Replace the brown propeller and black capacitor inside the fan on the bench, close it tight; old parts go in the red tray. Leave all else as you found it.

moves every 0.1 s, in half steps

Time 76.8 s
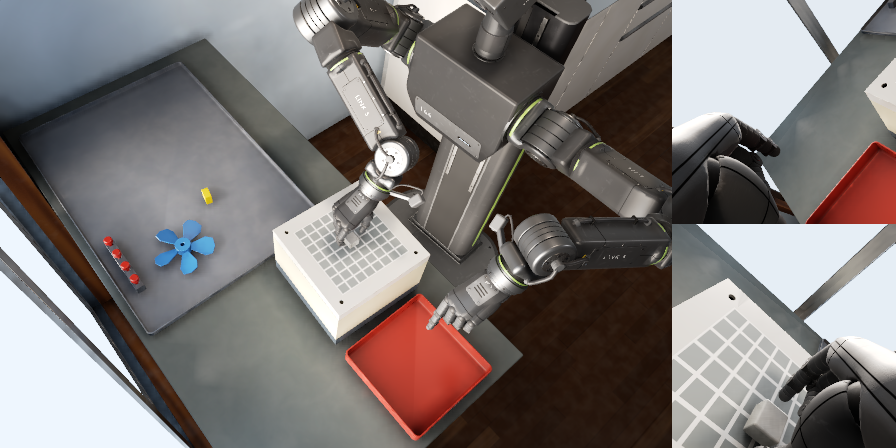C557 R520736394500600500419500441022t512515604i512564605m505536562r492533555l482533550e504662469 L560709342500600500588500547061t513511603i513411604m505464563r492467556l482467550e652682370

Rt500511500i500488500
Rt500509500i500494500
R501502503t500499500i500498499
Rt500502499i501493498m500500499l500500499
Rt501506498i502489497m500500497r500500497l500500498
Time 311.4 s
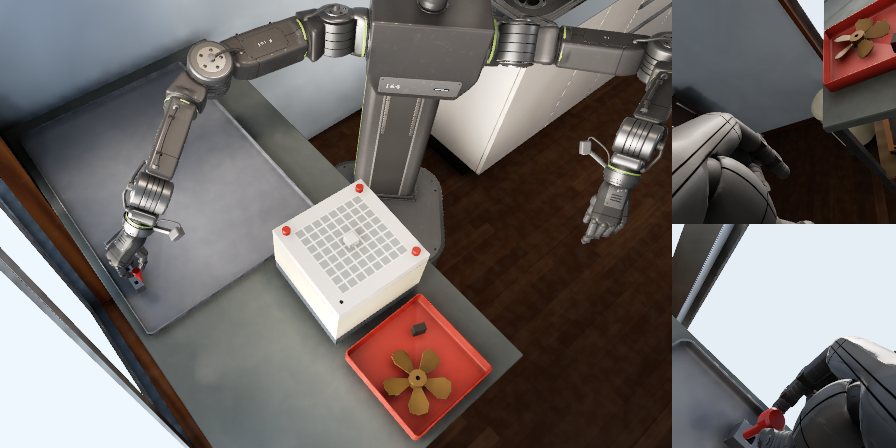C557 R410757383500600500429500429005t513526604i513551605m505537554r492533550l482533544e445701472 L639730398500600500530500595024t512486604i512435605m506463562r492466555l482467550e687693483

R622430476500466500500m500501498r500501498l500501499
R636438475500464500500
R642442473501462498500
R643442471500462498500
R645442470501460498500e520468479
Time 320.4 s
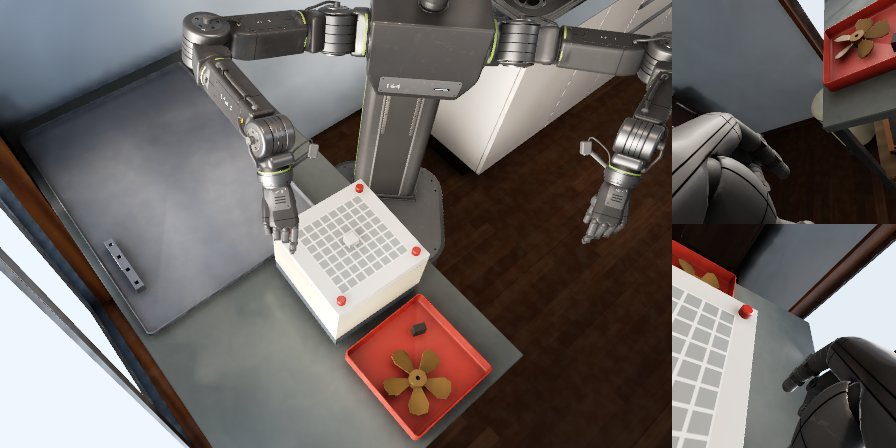C557 R486726391500600498521498402041t513503604i513576606m505536562r491534555l482533550e444688478 L639730398500600500530500595024t512486604i512435605m506463562r492466555l482467550e687693483

R399482597
R401484595504500501500
R401484595
R401484595
R408484589
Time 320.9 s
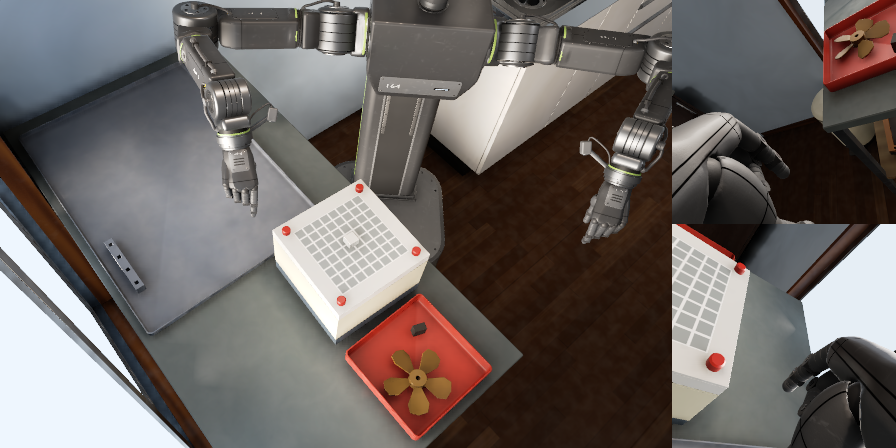C557 R469724408500600499521499402041t513503604i513576606m505536562r491534555l482533550e435697499 L639730398500600500530500595024t512486604i512435605m506463562r492466555l482467550e687693483

R421486576
R443490556502500501500
R467494534
R485498516
hold
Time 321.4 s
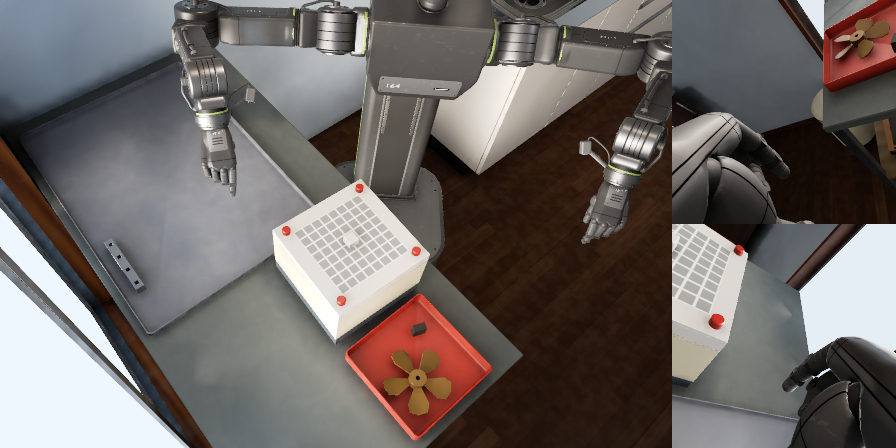C557 R458722419500600500521500402041t513503604i513576606m505536562r491534555l482533550e433702509 L639730398500600500530500595024t512486604i512435605m506463562r492466555l482467550e687693483

hold
hold
hold
hold
R502498501
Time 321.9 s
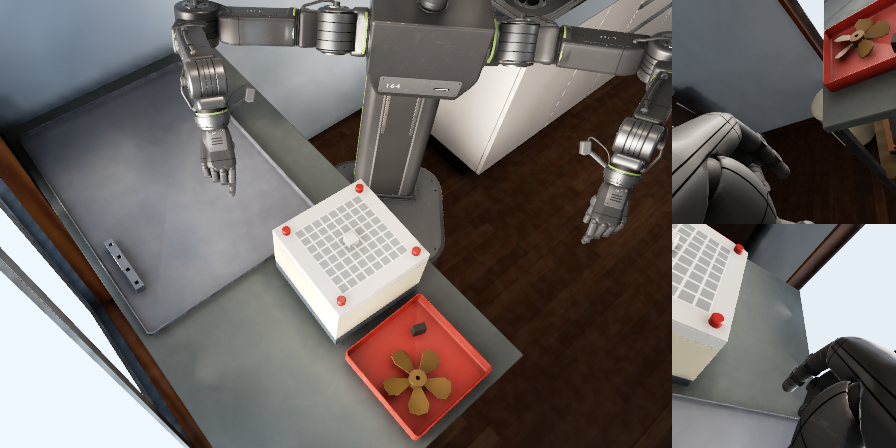C557 R458722419500600500521500402041t513503604i513576606m505536562r491534555l482533550e433702509 L639730398500600500530500595024t512486604i512435605m506463562r492466555l482467550e687693483

hold
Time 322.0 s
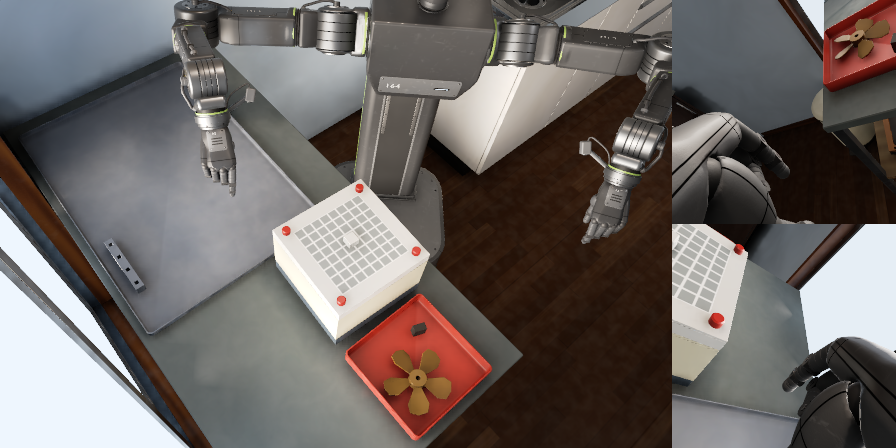C557 R458722419500600500521500402041t513503604i513576606m505536562r491534555l482533550e433702509 L639730398500600500530500595024t512486604i512435605m506463562r492466555l482467550e687693483

hold
hold
hold
hold
hold
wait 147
done
